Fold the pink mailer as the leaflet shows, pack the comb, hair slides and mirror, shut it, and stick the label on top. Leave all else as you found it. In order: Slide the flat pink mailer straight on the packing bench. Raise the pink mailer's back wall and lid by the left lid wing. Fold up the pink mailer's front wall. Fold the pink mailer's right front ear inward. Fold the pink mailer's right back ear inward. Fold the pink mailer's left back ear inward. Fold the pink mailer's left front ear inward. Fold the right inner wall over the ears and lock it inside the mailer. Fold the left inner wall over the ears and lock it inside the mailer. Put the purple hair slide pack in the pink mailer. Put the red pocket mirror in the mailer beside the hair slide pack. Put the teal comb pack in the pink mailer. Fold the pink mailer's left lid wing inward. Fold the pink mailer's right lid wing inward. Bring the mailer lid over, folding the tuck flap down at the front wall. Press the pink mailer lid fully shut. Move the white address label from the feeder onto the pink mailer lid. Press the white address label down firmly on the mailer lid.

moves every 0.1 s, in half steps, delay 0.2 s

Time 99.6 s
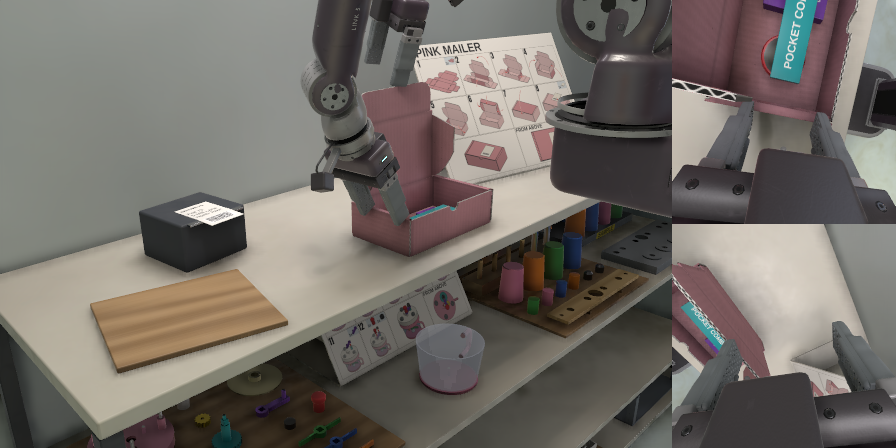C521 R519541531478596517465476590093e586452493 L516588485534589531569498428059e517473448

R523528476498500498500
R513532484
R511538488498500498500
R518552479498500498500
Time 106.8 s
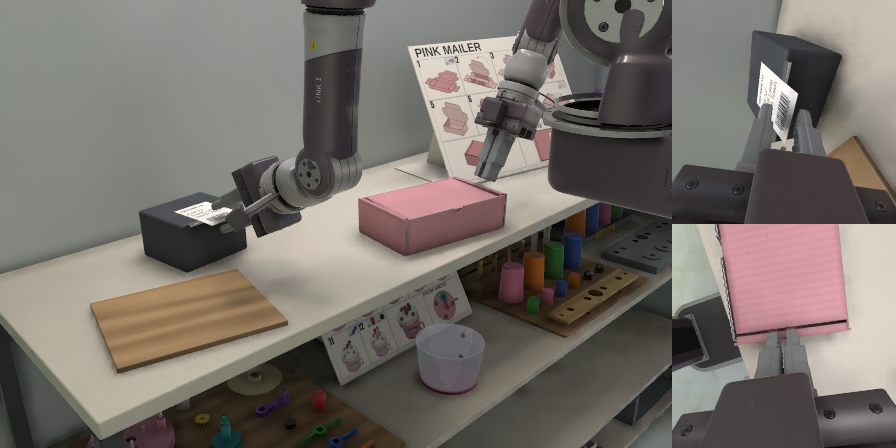C521 R561584517463590476446500584007e603470506 L457583474433546558535589470021e509488433

L502498498500500500497
hold
L502498498500500500497
hold
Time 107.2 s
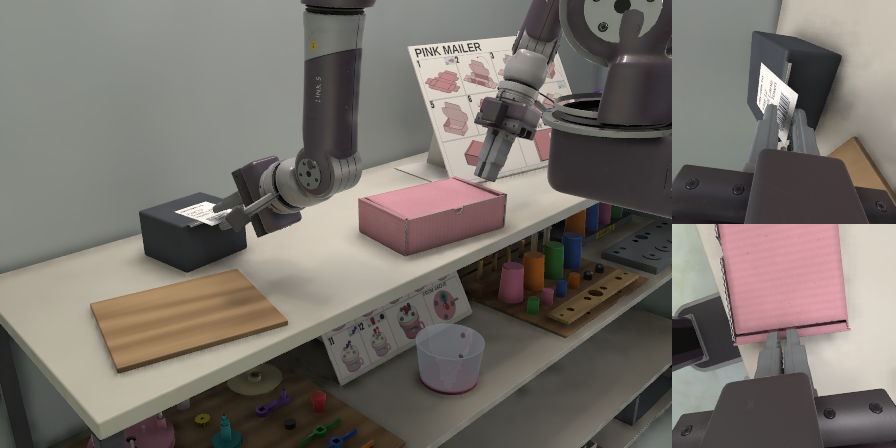C521 R561584517463590476446500584007e603470506 L457583474433547558535589470015e509488433

L502498500500500500497
hold
L500498498500500500497
hold
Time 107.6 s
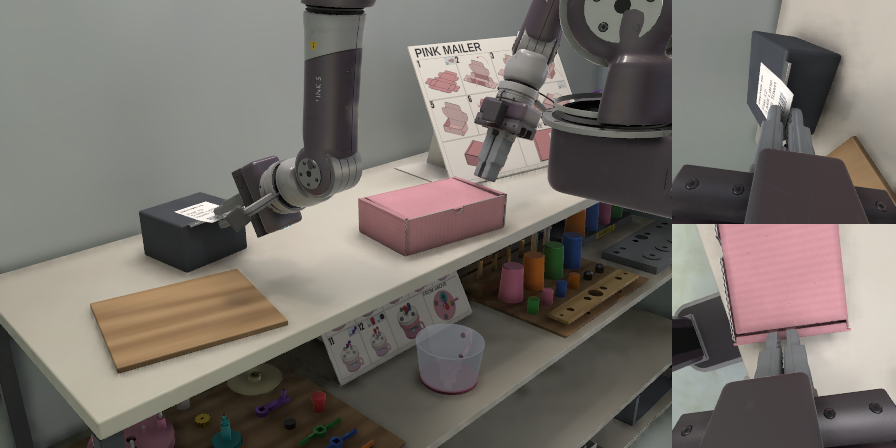C521 R561584517463590476446500584007e603470506 L457583474433547558535588470009e509488433

L502498498500500500497
L502500498
L505510495
L505502495
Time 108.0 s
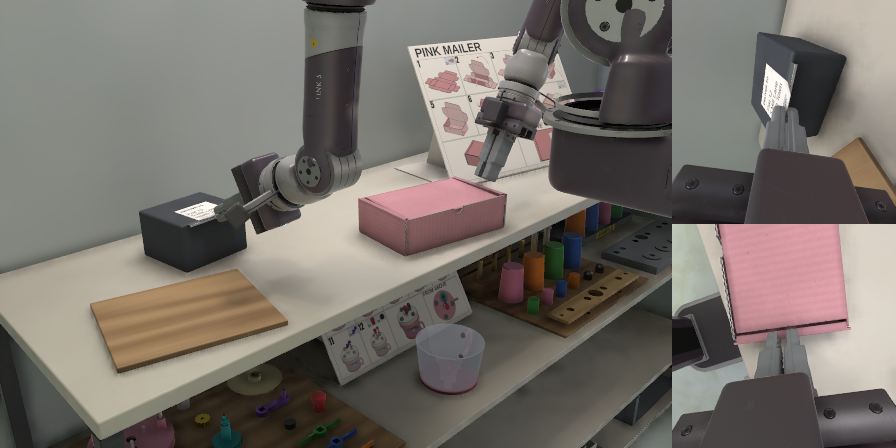C521 R561584517463590476446500584007e603470506 L456581474432545558534589470000e509488433

L505494495
R502498498 L507474493495500495500
L507452493493500493500
L507436495492500490500
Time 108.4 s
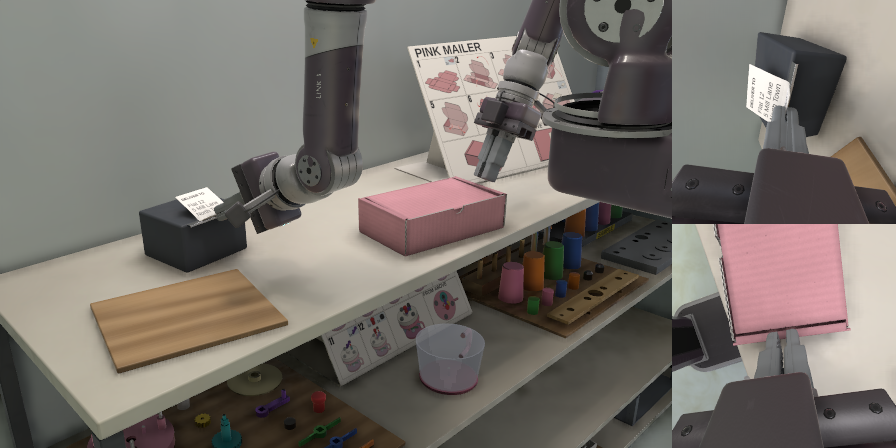C521 R561585517463590476446500584007e603470506 L457581474433546558535589470000e509487433

L507434495492500490500
L502454498
hold
hold
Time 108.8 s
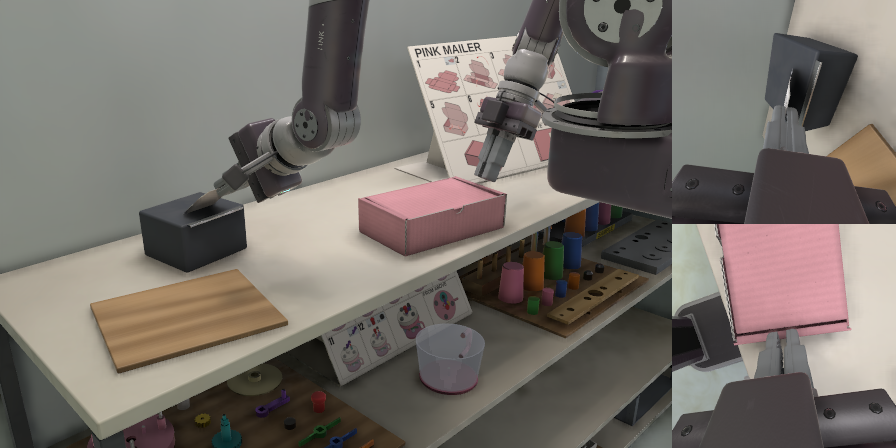C521 R561584517463590476446500584007e603470506 L458570473435553555540585466000e514473431

hold
L542496523495504495500
L583492545490510490500
L603490557488512487500
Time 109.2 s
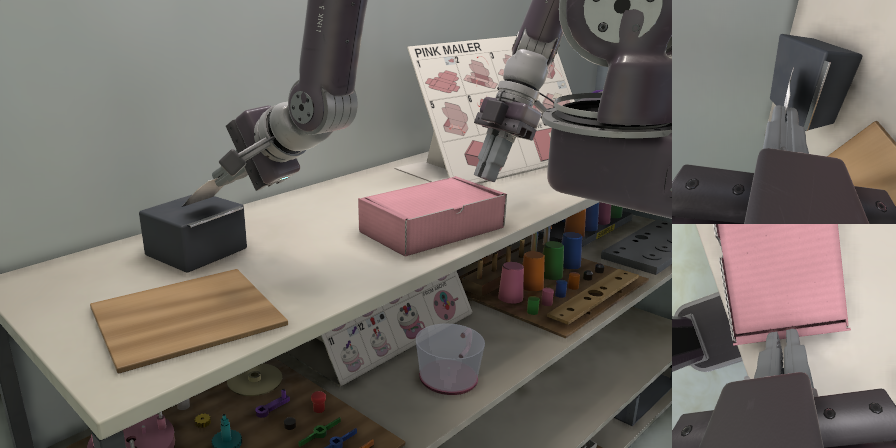C521 R561585517463590476446500584007e603470506 L457568473436554555541584465000e515471431

L603490557488512487500
L603492557488512487500
L601492555488512487500
L602494551490512490500
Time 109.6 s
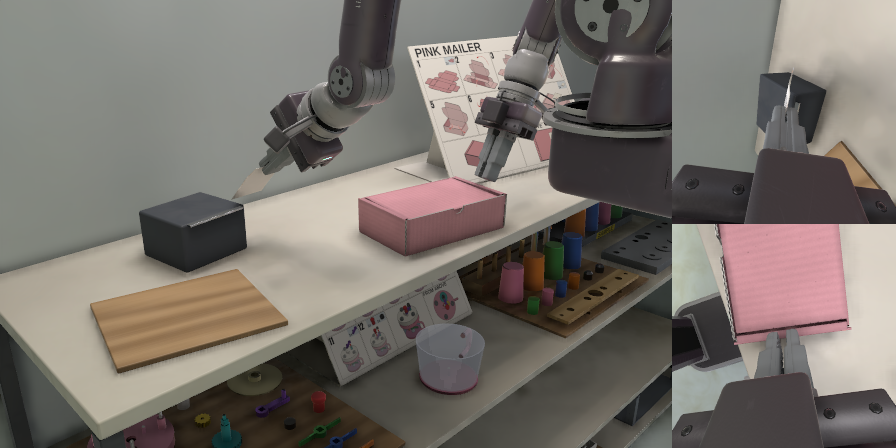C521 R561584517463590476446500584007e603470506 L476567483445563554544578455000e525465437

L606496544493512493500
L608502532501512496500
L609506524506512501500
L611508518509512504500
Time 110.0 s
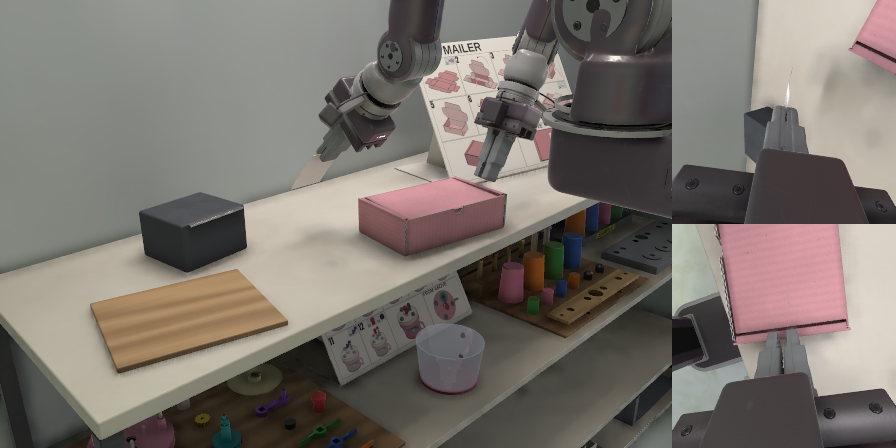C521 R561585517463590476446500584007e603470506 L497566493453570553546571446000e538460444

L611510516509512506500
L613510515509512506500
L611510514509512506500
L613510515511512506500
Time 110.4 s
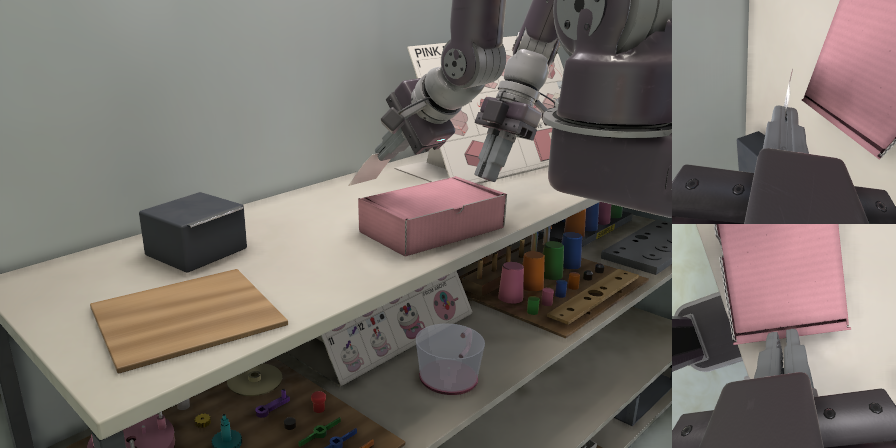C521 R561584517463590476446500584007e603470506 L519568498456567560540575447000e550461449

L606508513511510506500
L568506505
L526502501502504500500e517508497
Le497502493
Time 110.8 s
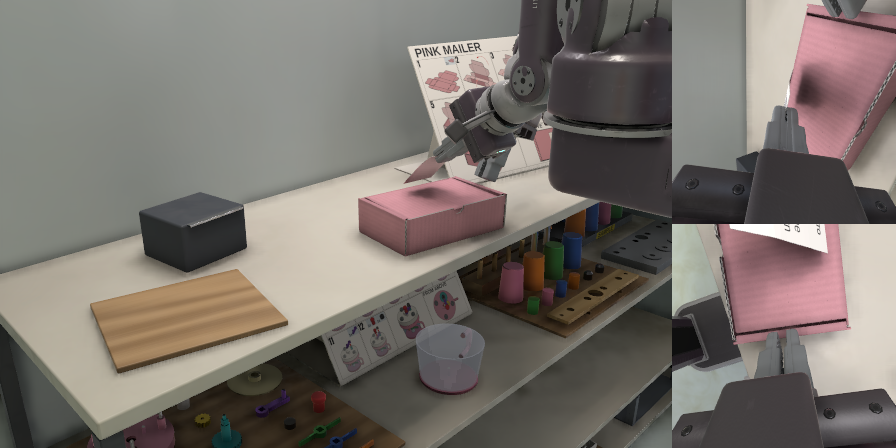C521 R561585517463590476446500584007e603470506 L544570501457559568531580449000e570467455

hold
L498500498
L495514497
R496496497 L491528494502500500500
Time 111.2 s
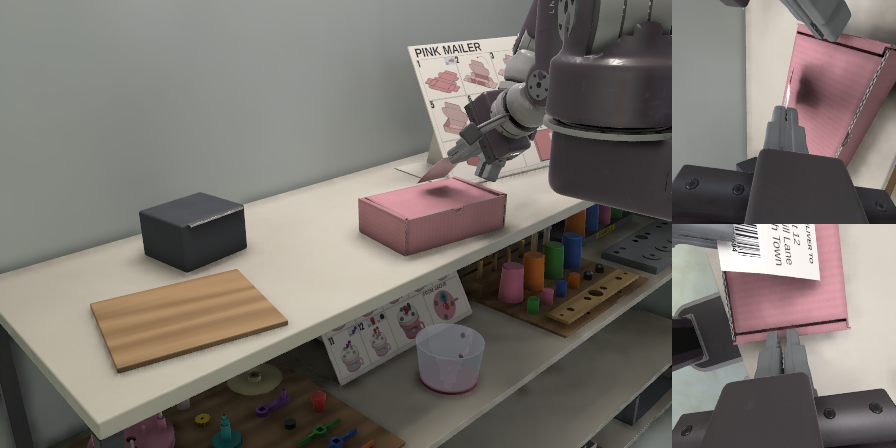C521 R561585517463590476446500584007e603471506 L545570501458559569531580449000e569467454

R465490489497500505500 L494538491
R434484481494502511500 L502538488
R419484478492504511500 L505536487
R417486477492504511500 L504530491
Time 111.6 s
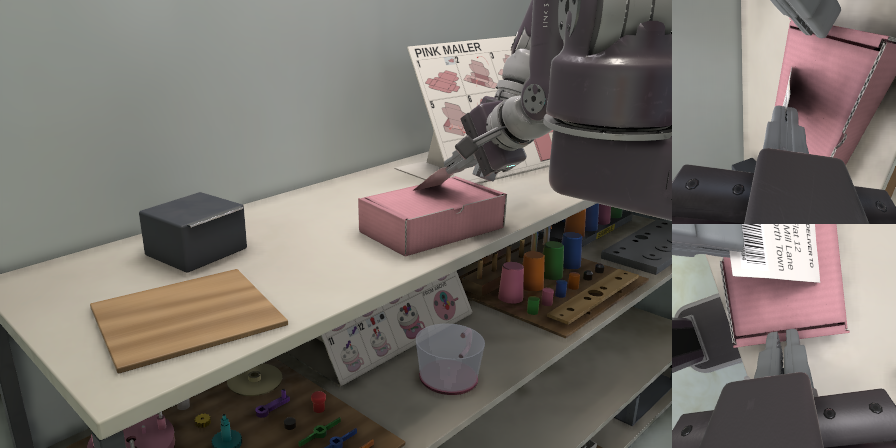C521 R559584517462589476445500584007e602471506 L544575500458559569531581450000e568472457

R417494477 L504524493
R422506480499502506500 L505518495
R451516488 L503510495
R481522494 L501502496500502500510
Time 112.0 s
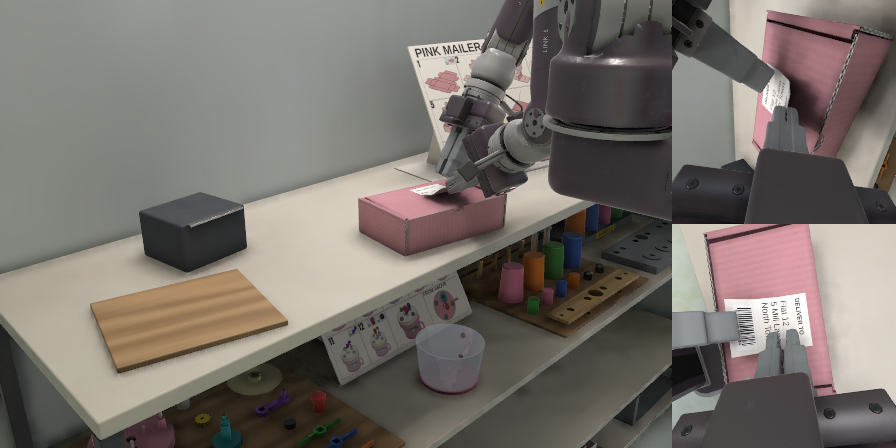C521 R541582512456586472447501585007e595474504 L545582499458559569531581450000e569479460

R498520498
R502518498
L505494497498500500500
R502514498 L506490491496500497500
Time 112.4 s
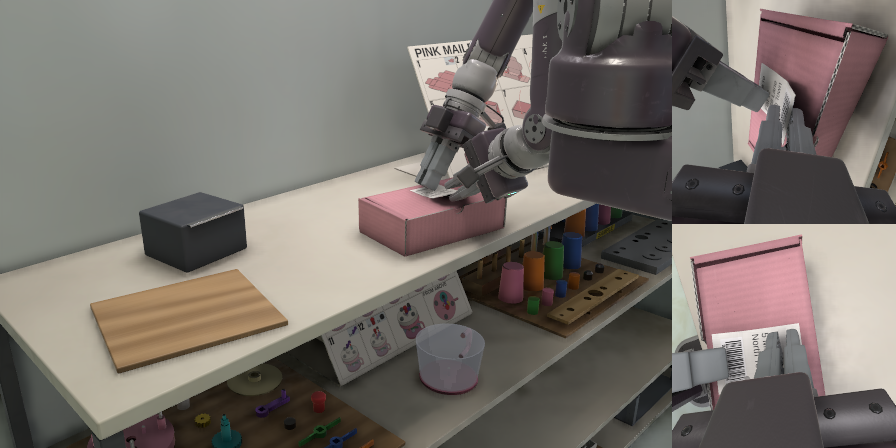C521 R535585511455585472448500585007e591478503 L545584498459559569530581450010e569481460

R502514498 L509486484489500494500
R502512498 L509484473484500491500
R502500498 L487480463484500491500
R505488495 L458480455485500491540
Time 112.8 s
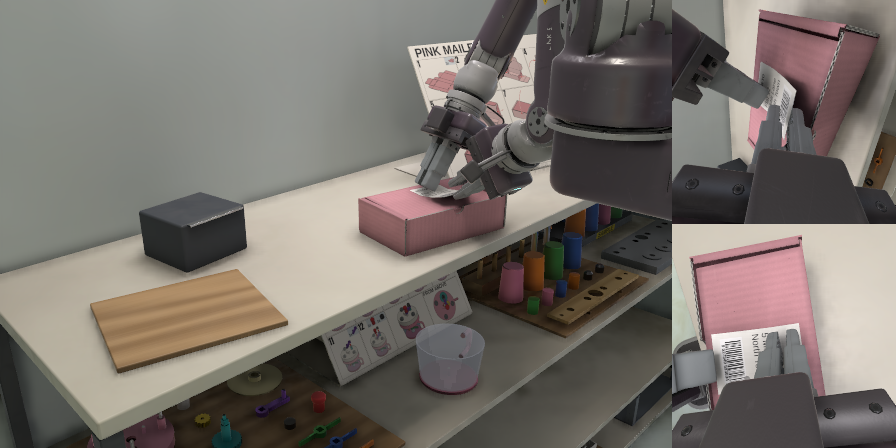C521 R535586511454584473448499585007e591479503 L546582496460562567532578447010e570477459

R515488475 L431480447489500494540
R528498453 L418482441491498494535
R524512460 L413480436491498494500
R509520484 L412476442491500496500
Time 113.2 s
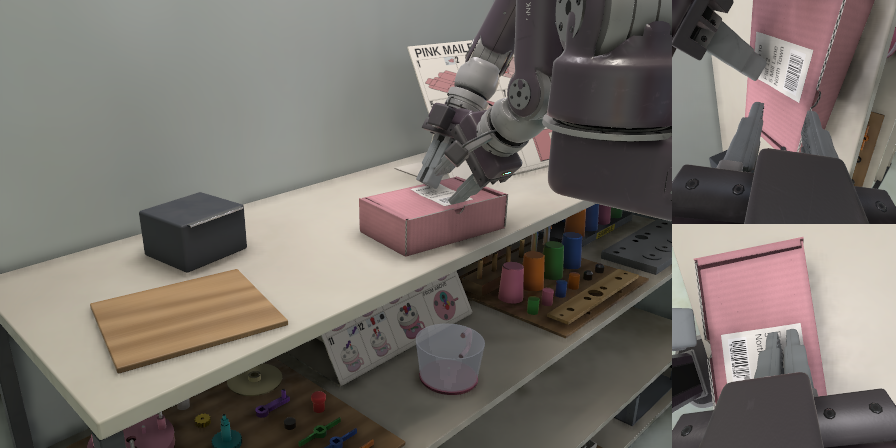C521 R536584509454585473448500585007e592477502 L539578488464571560537570439050e560468453

R502516498 L408468449491500496500
R502510500 L408460459491498496500
R502498500498500498500 L407454463491498496500
R505486497 L415454467489500496500
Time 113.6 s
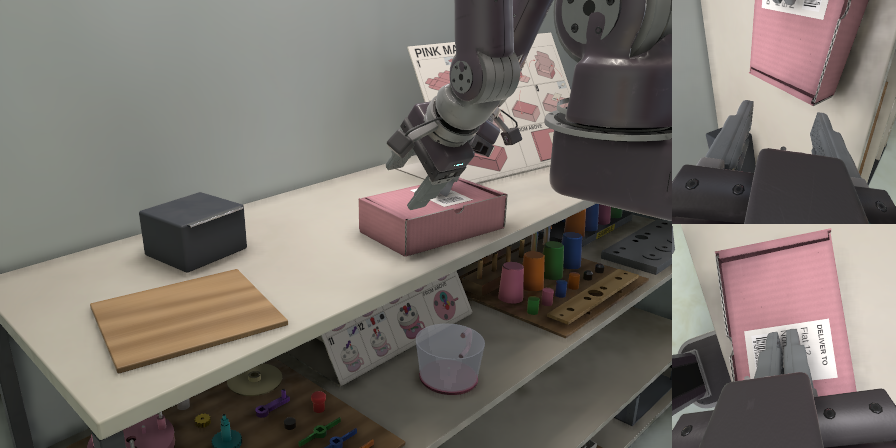C521 R539586504454584473448499585007e593477499 L521573476468576556539565435060e541460440

R517486475 L445468479
R529496455e511486478 L482486490498498500500
R525512464
R511520486
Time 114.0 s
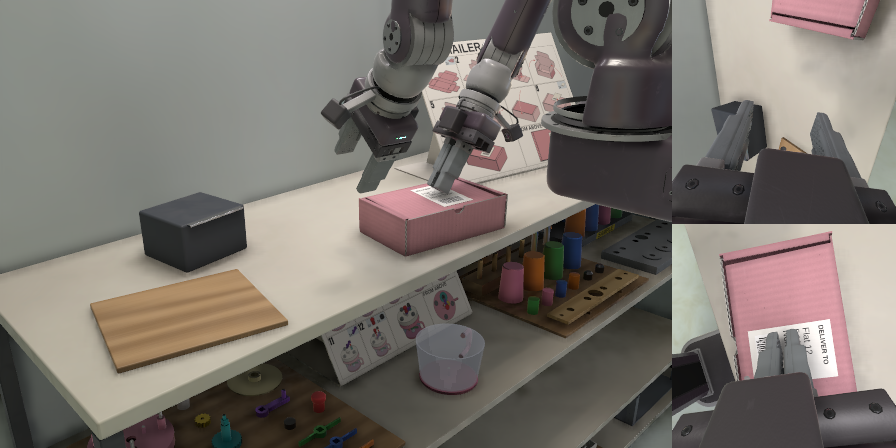C521 R540584503455585472448500585007e595475498 L504565469470581551541559430060e535451428

R502518498
R502508500
R500494500
R507476505500500498540
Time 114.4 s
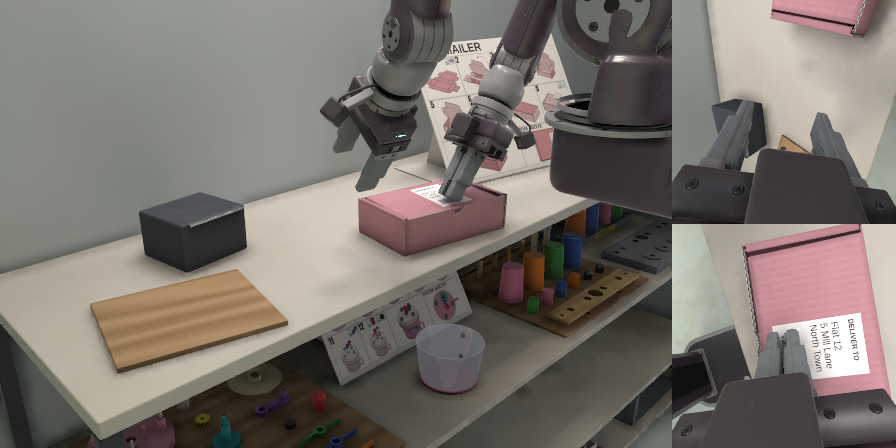C521 R543586498454585472448500585007e595475496 L504564469470581551542559431060e535451429

R534454525506506491540
R569442542509514484540
R588440550513518478514
R591442553513518478500
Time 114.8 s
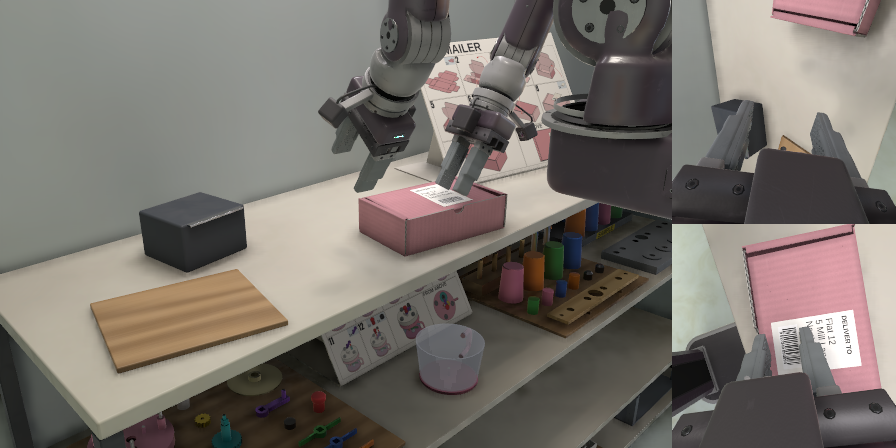C521 R545582500456586474449500586046e597470496 L504565469470581551542559431060e535451429

R591442555513516476500 L500498500
R586448552513516478500
R555468533507510485500
R522486513504504493500
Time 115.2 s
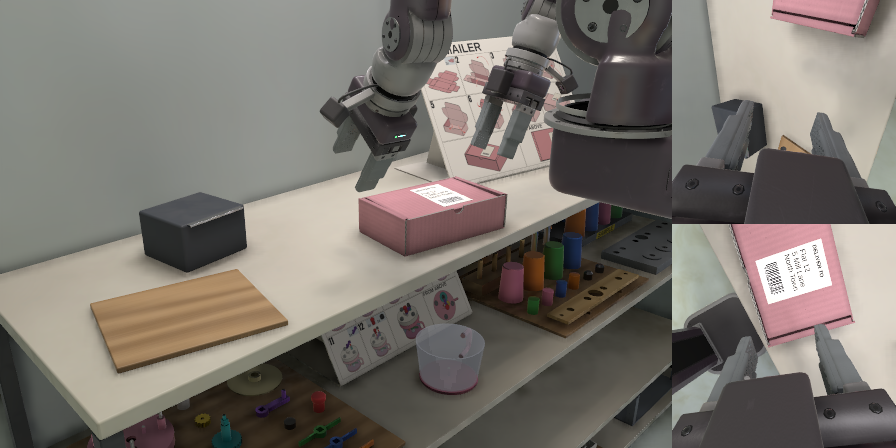C521 R564569511467593487460499592060e607454495 L504565469470581551542559431060e535451429

hold
hold
R502500498
hold
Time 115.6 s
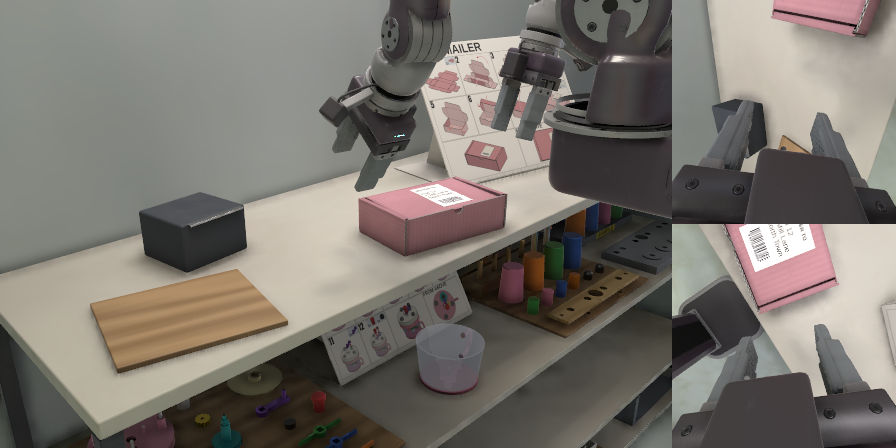C521 R570565515473596492465498593060e610449495 L504565469470581551542559431060e535451429

hold
hold
hold
hold
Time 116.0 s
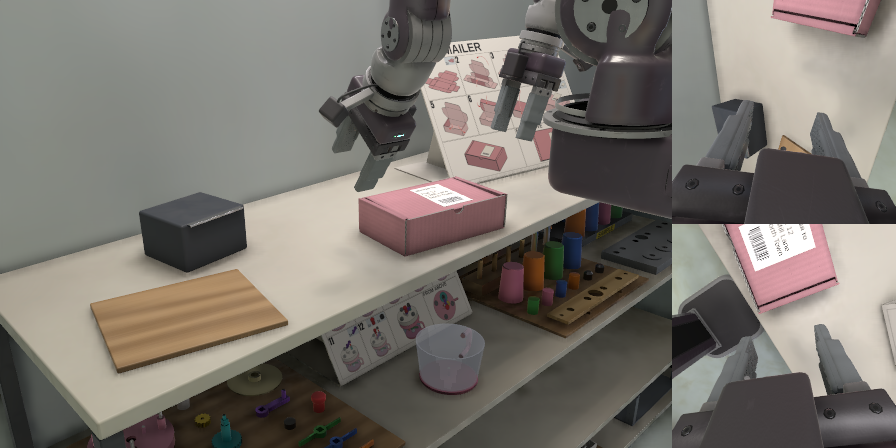C521 R570565515473596492465498593060e610449495 L504565469470581551542559431060e535451429

hold
hold
hold
hold
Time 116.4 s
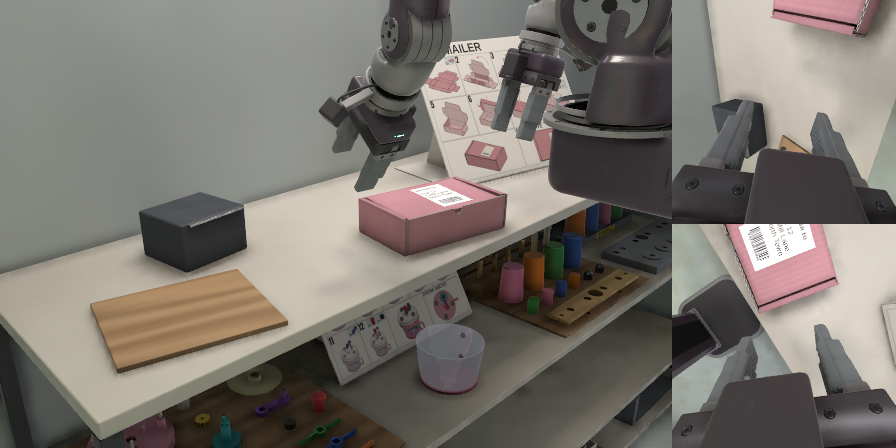C521 R570565515473596492465498593060e610449495 L504565469470581551542559431060e535451429

done
